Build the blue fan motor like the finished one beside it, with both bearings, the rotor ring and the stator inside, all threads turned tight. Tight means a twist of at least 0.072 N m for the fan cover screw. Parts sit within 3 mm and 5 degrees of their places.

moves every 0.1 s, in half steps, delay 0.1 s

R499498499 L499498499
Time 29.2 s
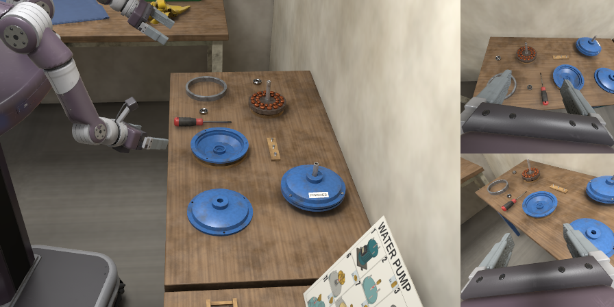C538 R453720548552555565579499438094e395625513 L455693654582557496490507401094e386597636

B503501502
B512504506
B523509512
B534514518
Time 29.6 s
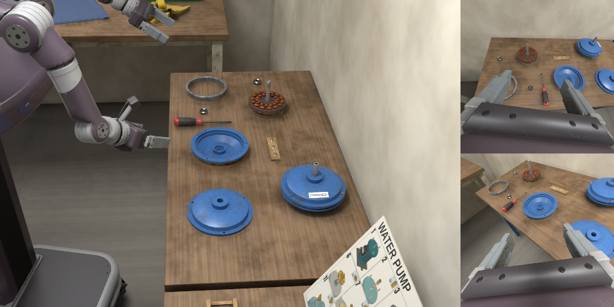C538 R455719549552554566579498439094e398625514 L456692655582557497491507401094e388597637

B544518523
L507504504 B552521527
B557524530
B560525531
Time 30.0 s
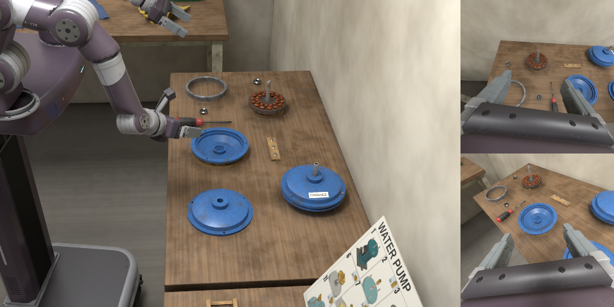C538 R478720563547555570583499445094e420625522 L471693669582557502498507400094e402597645

B561525532
B558524531
B555523529
B549520525
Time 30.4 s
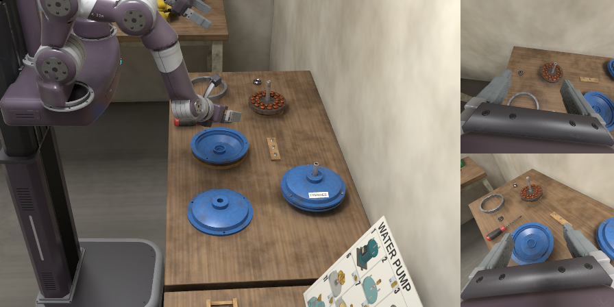C538 R505720583540555574588499453094e450625537 L489693688581557510507507401094e421597657

B541517522
B531513516
B519508510
B508503504
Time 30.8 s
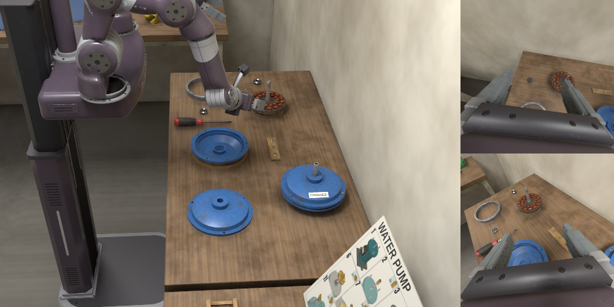C538 R521720597536555576591499458094e471625549 L499693701581557515513507401094e433597667

hold
hold
hold
hold
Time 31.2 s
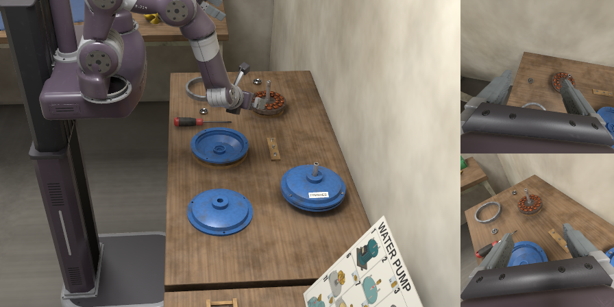C538 R520719597536554576591499458094e473625551 L498693701581557515513507401094e435597668

hold
hold
R496498499
hold
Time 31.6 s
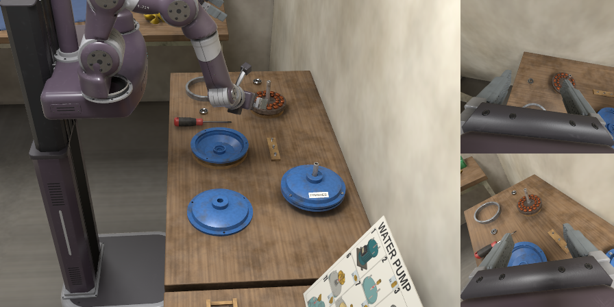C538 R521720598535555576591499458094e473625551 L499693702581557515513507401094e435597668

hold
hold
R499504499 L499504499
R499516499e500518500 L499516499e500518500
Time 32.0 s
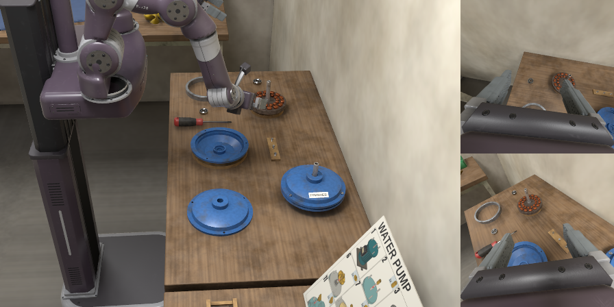C538 R521720598536555576591499458094e473625551 L498693701581557515513507401094e435597668

R499532499e500534500 L499532499e500534500
R499542499e500544500 L499542499e501544501
R499542499e500544500 L499542499e501544501
R499536499e497538500 L499536499e497540497
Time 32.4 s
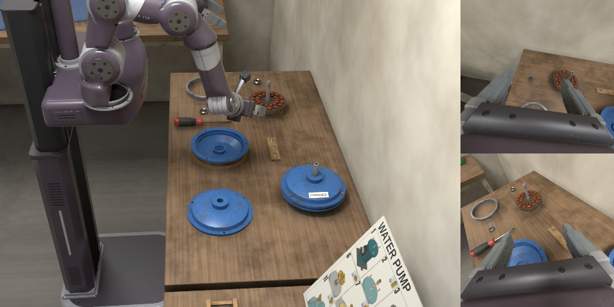C538 R521728598535555576591499458094e473631551 L498701701581557515513507401094e435603669

R499520499e497522500 L497520497e497524494
hold
hold
L497498500
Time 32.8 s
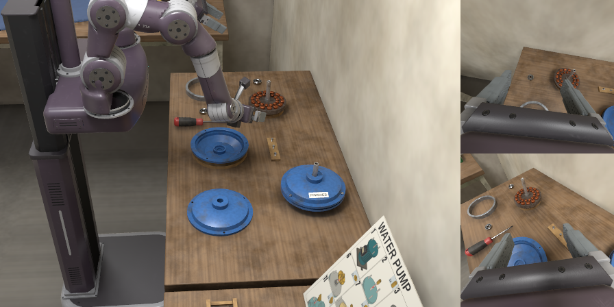C538 R521731598536555576591499458094e473636551 L498705701581557515513507401094e435609668

hold
L499498499500500500460
R494500483499506501500 L494512489500504503500
R485500458496514504500 L488532472502510507500
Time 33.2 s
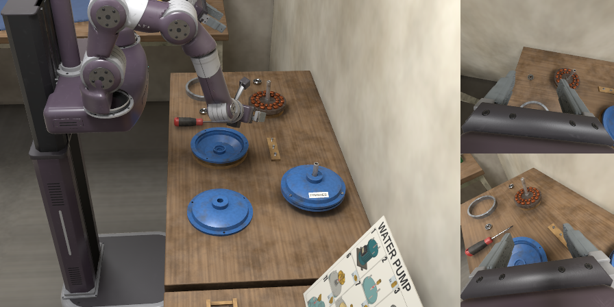C538 R521731598536555576591499458094e473637551 L498705701581557515513507401064e435609668

R475498430493522507500 L477552454502518513500
R468500409492530509500 L471570440500524517500
R466500396490536510500 L468580432500526517500
R464502392492538512500 L467584430500528517500
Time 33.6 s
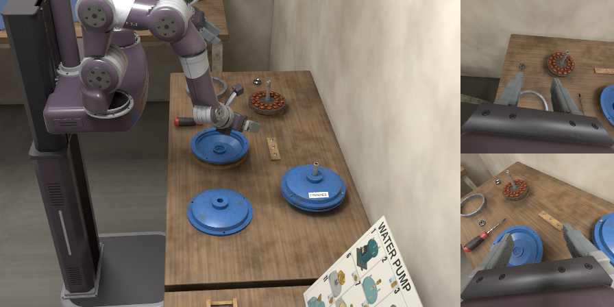C538 R516732582546560565582501442094e468632545 L494717691576565504498508400054e437613671

R463502391492538509500e468474458 L467584430500530517500
R463502391492540509500e469476460 L465586429500530517500
R466500393493540507500e475478457 L467584430500530517500
R466500393495538506500e476482455 L467584430499530516500
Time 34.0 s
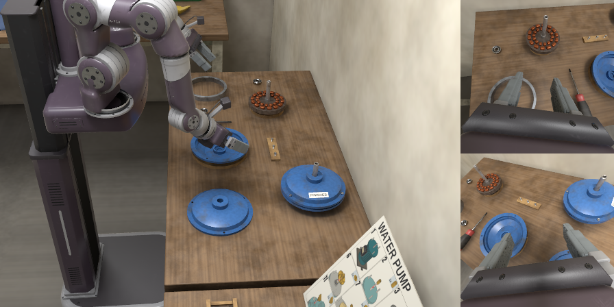C538 R509732559558567547562502422094e461627537 L488736676567574488476507403054e442623675

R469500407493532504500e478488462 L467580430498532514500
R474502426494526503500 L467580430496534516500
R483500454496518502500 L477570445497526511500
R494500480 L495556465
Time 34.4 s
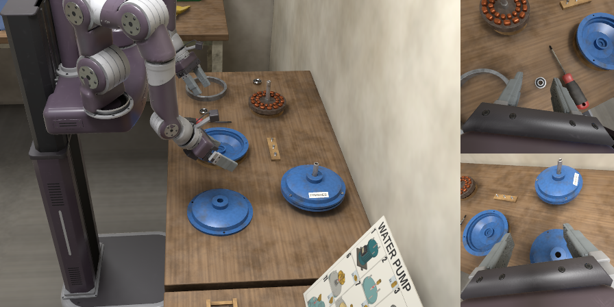C538 R503732541565569532544500410094e456624528 L481753661554580472453501412054e449636678

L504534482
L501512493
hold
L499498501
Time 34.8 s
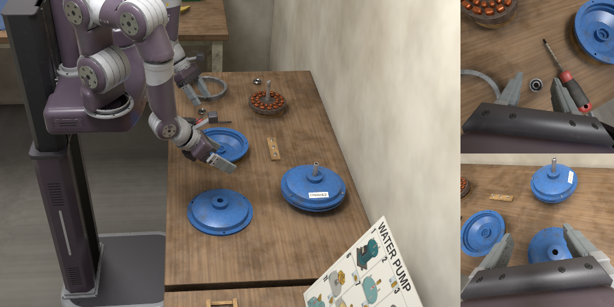C538 R503732540565570530542500409094e455624528 L482760658552580471451500413054e453644677

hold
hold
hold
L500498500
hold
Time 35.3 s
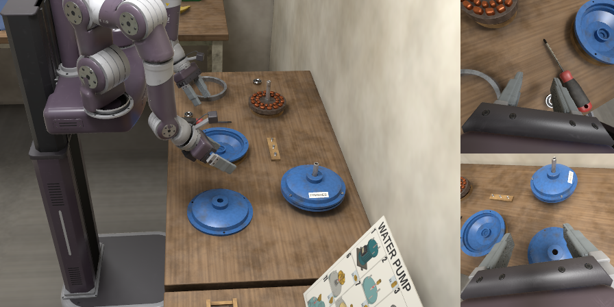C538 R503732540565570530542500409094e455624528 L482759658552580471451501413054e453644677

hold
L497498500500502500500
L487494496501514501500
L474492492502526504500
L462488491503542503500
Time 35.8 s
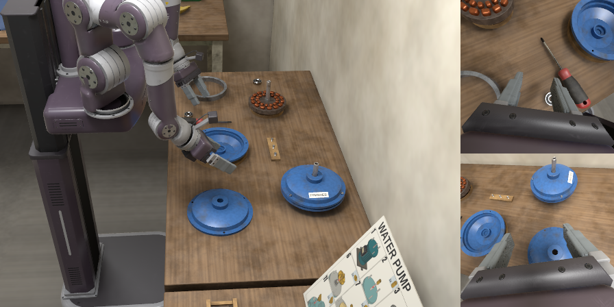C538 R503732540565570530542500409094e455624528 L480759658550581468445501416054e453643678

L450486489501554501500
L453488489499558501500
L460494487499554501500
L473506485500536500500
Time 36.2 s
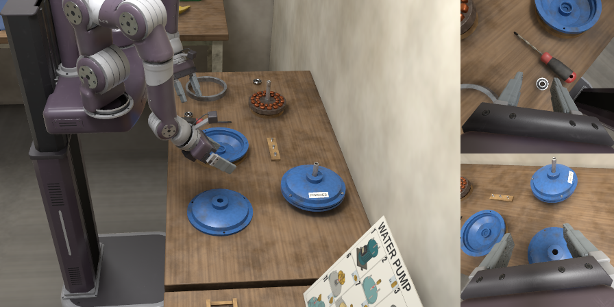C538 R503732540565569530542500409094e455624528 L471756655534581453419500442054e452640683

L485514483499516499500
L493510487
hold
hold
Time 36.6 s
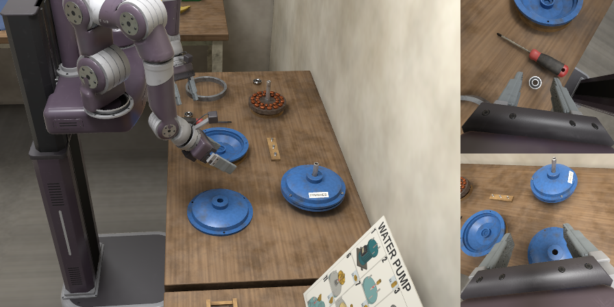C538 R503732540565570530542500409094e455624528 L468758653529581449412501452054e453642685

hold
L504512493
L507528487
L507536487
L504538490
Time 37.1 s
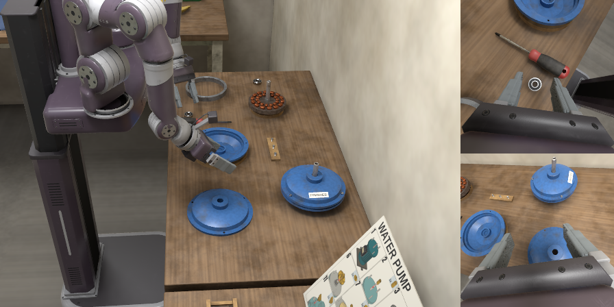C538 R503732540565570530542500409094e455624528 L469761651529581449412501452054e454645684

L503536494
L500528497
L497514500
L497504500
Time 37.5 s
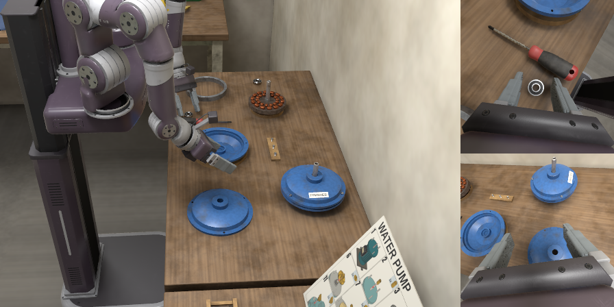C538 R503732540565570530542500409094e455624528 L470769650529581448412500452054e456653684

hold
L500498500500500500460
L500498500500500500460
L499498499500500500460
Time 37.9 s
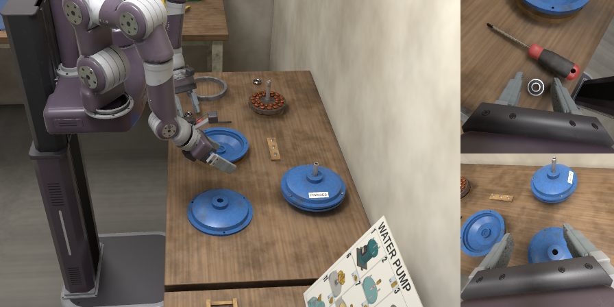C538 R503732540565570530542500409094e455624528 L470770650529581449412501452054e456654684

L499500499500500500490
L500500500500500500490
L499500501500500500490
hold
hold
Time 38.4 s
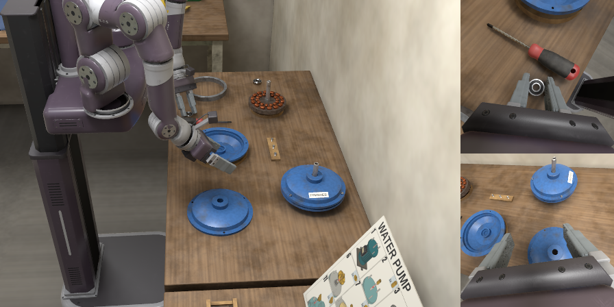C538 R503732540565570530542500409094e455624528 L470770650529581448412500452031e456654684

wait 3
L500474500
L501446496
L511428480
L520426458500498500500
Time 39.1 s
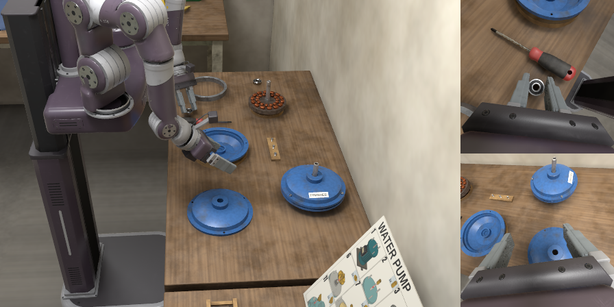C538 R503732540565570530542500409094e455624528 L470764650529581449413501452031e456648683

L535446431
L547472410497498500500
L554490399
L554496399497498497500
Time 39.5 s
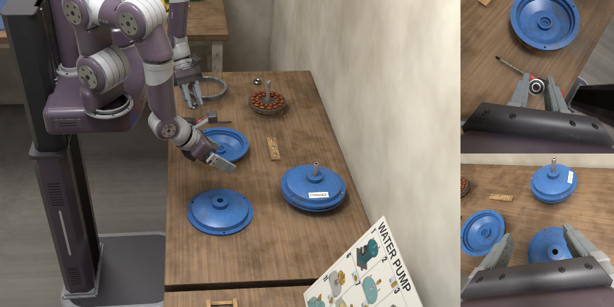C538 R503732540565570530542500409094e455624528 L477754638529582450413500450031e461637667

L554496399
L551496400499498499500
L551496400
L551500402499498499500
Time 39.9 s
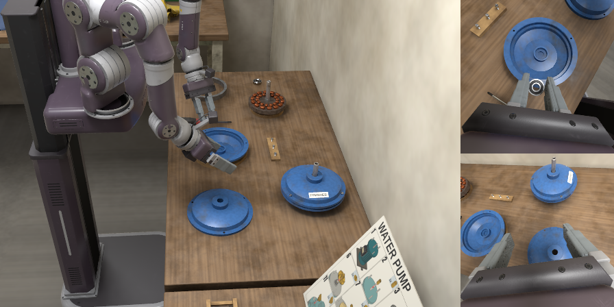C538 R503732540565570530542500409094e455624528 L489754617530581450414500449031e467637646

L543516417499498499500e519524430
L535534431497498500500
L519548460497498500500
L507548487499498499500
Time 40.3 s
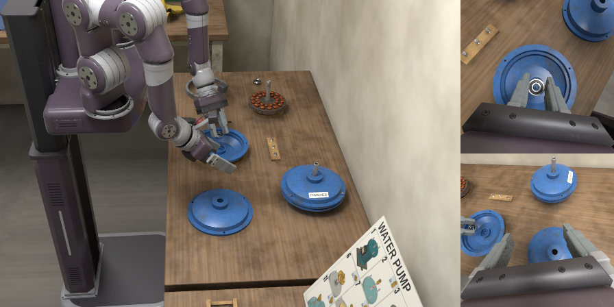C538 R503732540565570530542500409094e455624528 L499757600530581450414500448031e471642631

L499530501
hold
hold
hold
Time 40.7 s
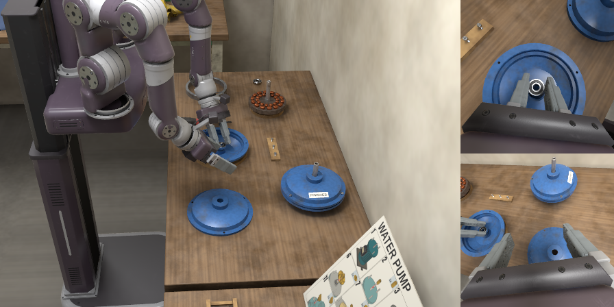C538 R503732540565570530542500409094e455624528 L500764598531581450415500448031e473649629

hold
hold
L493502504
L490506507
L492510506
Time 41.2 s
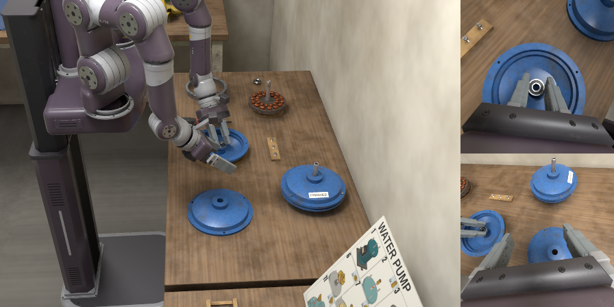C538 R503732540565570530542500409094e455624528 L500764598531581450415500448031e473649629

L494510503
L497506500
hold
hold
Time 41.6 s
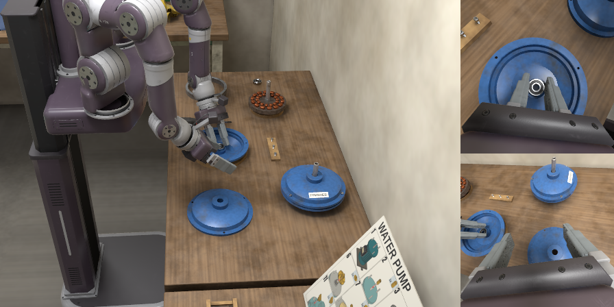C538 R503732540565570530542500409094e455624528 L499766599531581450415500448031e473651630

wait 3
L497498503
hold
hold
L497498500
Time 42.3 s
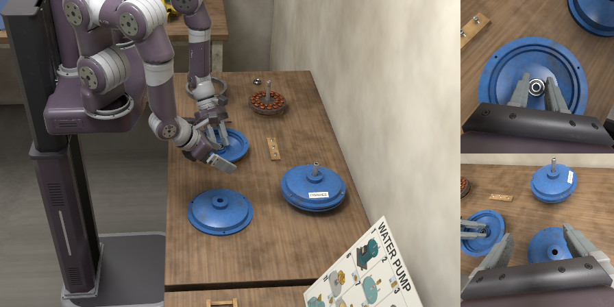C538 R503732540565570530542500409094e455624528 L499767599531581450415500448031e473651630

hold
L497498500500500500510
L499500501500500500506
L499498501
L499490501
